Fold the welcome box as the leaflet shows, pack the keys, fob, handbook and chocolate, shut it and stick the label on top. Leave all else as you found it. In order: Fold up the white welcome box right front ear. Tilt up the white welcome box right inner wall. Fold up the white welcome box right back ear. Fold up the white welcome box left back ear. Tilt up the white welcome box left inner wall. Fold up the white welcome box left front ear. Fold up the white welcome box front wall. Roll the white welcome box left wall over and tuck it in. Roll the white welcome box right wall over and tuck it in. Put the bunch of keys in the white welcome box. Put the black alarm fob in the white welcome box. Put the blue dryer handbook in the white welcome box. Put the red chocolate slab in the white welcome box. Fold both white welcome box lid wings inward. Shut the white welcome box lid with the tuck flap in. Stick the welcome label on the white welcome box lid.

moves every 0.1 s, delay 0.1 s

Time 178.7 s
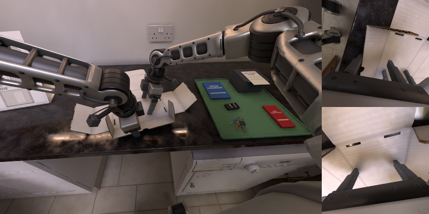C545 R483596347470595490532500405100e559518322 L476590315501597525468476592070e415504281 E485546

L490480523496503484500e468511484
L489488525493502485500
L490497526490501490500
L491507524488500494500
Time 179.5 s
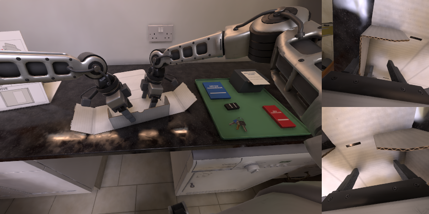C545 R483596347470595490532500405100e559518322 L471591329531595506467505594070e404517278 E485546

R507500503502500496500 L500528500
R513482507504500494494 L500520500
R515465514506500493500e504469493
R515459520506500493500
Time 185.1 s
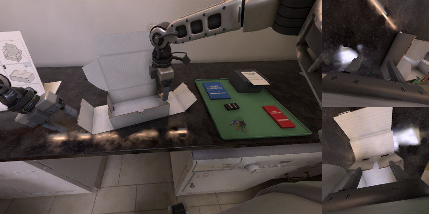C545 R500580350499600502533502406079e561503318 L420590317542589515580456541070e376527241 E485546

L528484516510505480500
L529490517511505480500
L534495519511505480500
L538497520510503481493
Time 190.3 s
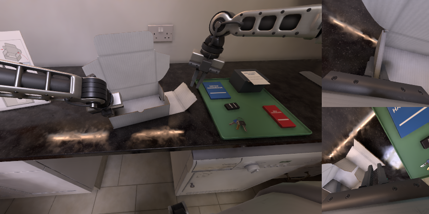C545 R536574354480598497595519476013e596510306 L447594338483585550595500532010e405510277 E485546

R524523517502466507507
R511536510500479508500e500518504
R496546502498492510526e499518504
R480531497497497512500e498516504
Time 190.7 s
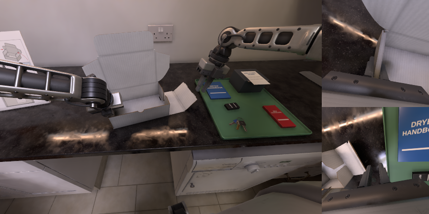C545 R543586358471595490594530514035e599518306 L447594338483585550595500532010e405510277 E485546

R469506495497496514524
R466487494497495517500
R469481495497495519508
R473484497497495519500
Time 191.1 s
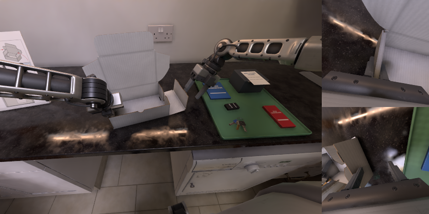C545 R533589356454587484586548517070e598524308 L447594338483585550595500532010e405511277 E485546

R474491498497495518500
R471496497497496518497e498529501 Le501509503
R465498495497497519500e496545501
R462498493497498518496e493546500
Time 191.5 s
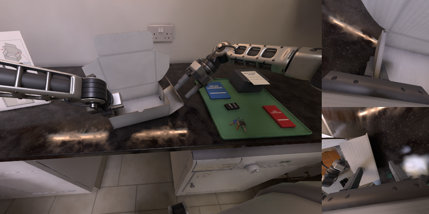C545 R522583354434571477568570520075e598531308 L447594338483585550595500532010e405510277 E485546

R459494492498499512500e490528502
R460492492499500504492
R467493494500500498500
R476498497502500492493
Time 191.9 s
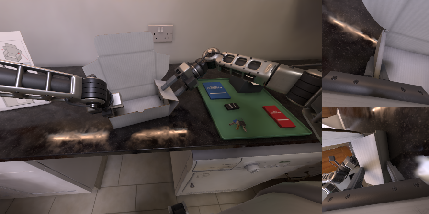C545 R506580349423558473555582519063e594543309 L447594338483585550595500532010e405510277 E485546

R485504500505500485500
R492507502507500480490
R496509503507500479500
R495510503506500479490 L497517503
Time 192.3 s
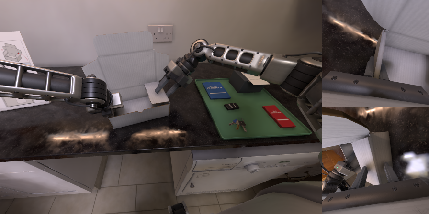C545 R499581348439576479572564525047e588538313 L447594338483585550595500532010e405510277 E485546

R496511505507500479500
R495512505507500480496
R496516507507500479500
R496518509509500479497e472486510 Le500511503
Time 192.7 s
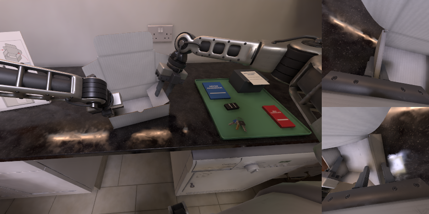C545 R499584350466593489588536530035e580531318 L447594339483585549594500533010e405510277 E485546

R497520510515501485500e484489505
R497520510520501490493e495493501
R499519509522502493500
R497518510523502495500
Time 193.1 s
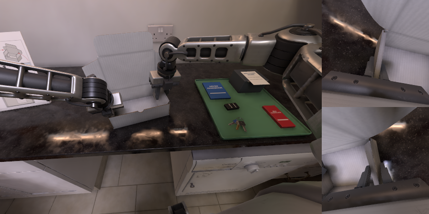C545 R499588352487598513594508533027e573525320 L447594339483585549594500533010e405511278 E485546

R498517514528502503500
R498512515529500508482
R502508511517500507500
R500508505
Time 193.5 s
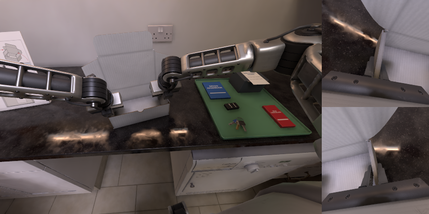C545 R499591356483586549594500533012e576525319 L446594339482585549594501533010e404511277 E485546

R501508505501500500500
R502508505
R501508505500500499497
hold
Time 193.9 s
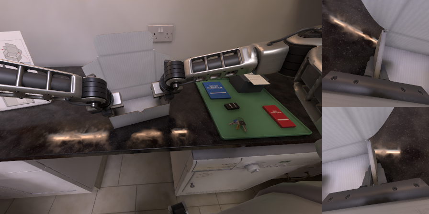C545 R500591357482584551594500533011e579526319 L447594339483585549594500533010e405511277 E485546

hold
R501509505
R501515505
R501521505499500500496
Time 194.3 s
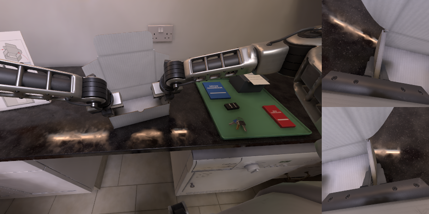C545 R500591357482584551594500533009e578526319 L447594339483585549594500533010e405511278 E485546

R501525504498500499509
R502529504
hold
R502520505
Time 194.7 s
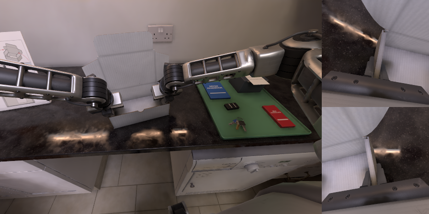C545 R500594357483585550595500533010e578527319 L447594339483585549594500533010e405511278 E485546

R502519505500500500500
hold
hold
R501517505500500500524 L498515503501501501525
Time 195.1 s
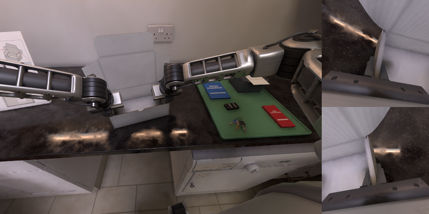C545 R500594357483585550595500532010e578527319 L447594339483585549594500533010e405511278 E485546

R500507504 L499505503
R500494503499500499500 L500492501500500500500
R503476496499500499500 L502475494500500500500
R507462485499500499500 L504461484499500500500
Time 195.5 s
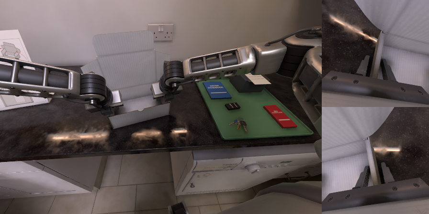C546 R500593355483586547594500533034e578526318 L447593337484586548595500532035e405509276 E485546

R510456478498500499500 L505457477498500500500
R511459479497500499500e513476491 L505460478497500500500
R517465484498501499500 L501470486
R524470488498503499500 L498479493499499499500
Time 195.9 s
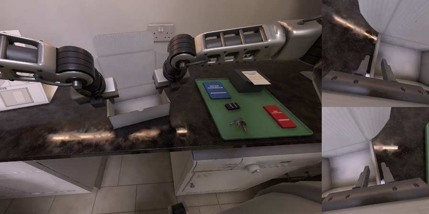C545 R505574347484588544594500533034e584517315 L450574329484588545595501532035e402499269 E485546

R531479489496507499500 L496484496499496497500
R536487487493512498508 L496484498498492496497
R539495485492515498500 L496484499497488494500e499492494
R540501485492516498506 L496485499496486492500
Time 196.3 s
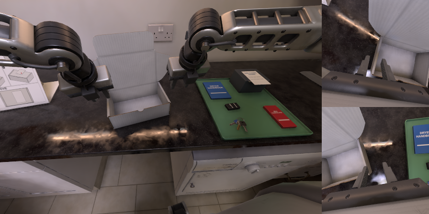C545 R518565342491591540598500521042e593513309 L448566327485590542592497540032e400496265 E485546

R540505485492516499500 L495485500495484491500
R539507484491516500507 L495486501495484491500
R539507484491516500500 L495486502496484492500
R539506485492515500506 L495485502496485492500
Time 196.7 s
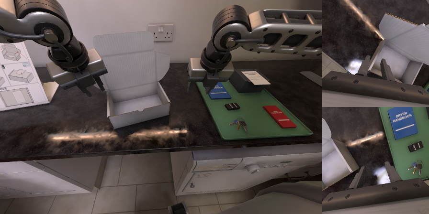C545 R533567336499595531600501500055e604516301 L447561327488593534581490558032e400494263 E485546

R539506484492515500500 L495485503496485491500
R538506484492516501500 L495486504496484491500
R538506484492516502500 L495486505495484492500
R538507484492515502500 L495486505495485492497
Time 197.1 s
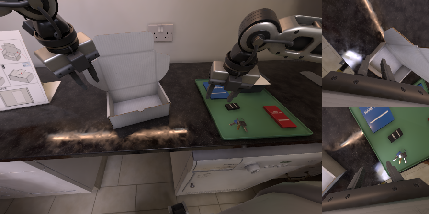C545 R552569329504598517597500474061e614520290 L444553329494597525561484578032e399494262 E485546

R538507484492515503500 L495486505496485491497
R537506485492515503503 L494487505496484491500
R537505484493515503500 L494487506496484492500e502497500
R534505486494515503500 L493488508496484492500
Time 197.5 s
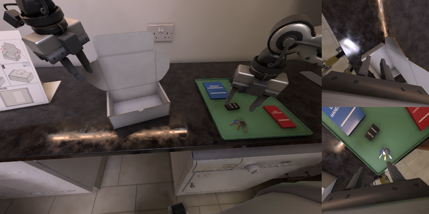C545 R568572322502600505588500453064e622526276 L442547331502598518539483590029e399494262 E485546

R522503491496509502500 L492490509496485492500
R508502497498503501500 L490493510496485491500
L490495511496484491500
L489496511495484492500
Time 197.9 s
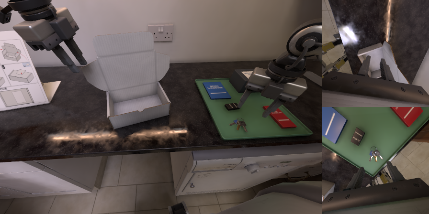C545 R576573319499600500583500444064e625530267 L439543334510599514519485597029e399494263 E485546

L490497512495485492500
R500500500 L490499512496485491497
L490501512496484491497
L489501512496484492500
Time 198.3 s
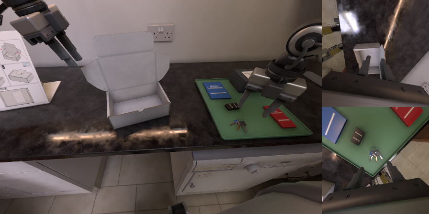C546 R576573319500600500583500444064e625530267 L434542340521597510491492599029e400497266 E485546

L490502513496485492500
L490501512497486492500
L494501507498491495500
hold
